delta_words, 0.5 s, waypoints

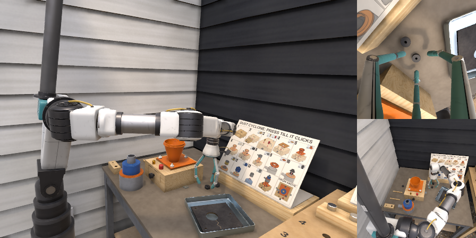R 168 545 1000, -5 100 -7, -59 -9 -80, 70, tips 0 -41 199, 36 20 199, -36 21 200. Base. Camera 579, 1 22 98, 100 -4 0

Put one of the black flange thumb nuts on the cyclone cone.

R down 10 tipaway 0 close 8t500505500i495497500m505496500 B500500500
